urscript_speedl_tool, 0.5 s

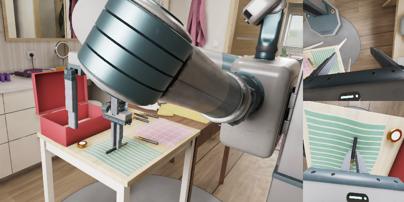R -122 512 954, 0 100 0, -81 0 59, 17. L -131 231 581, -1 100 0, -60 0 -80, 128. Base. Camera 534, 2 30 95, 100 -7 0

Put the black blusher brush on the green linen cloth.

speedl(in_tool([-0.042, -0.015, -0.045, -0.01, 0.00, -0.50]), a=5) # right
rq_move(222) # right
speedl(in_tool([0.000, 0.000, 0.000, 0.00, 0.00, 0.00]), a=5) # left
rq_move(0) # left
set_base([0.000, 0.000, 0.000])
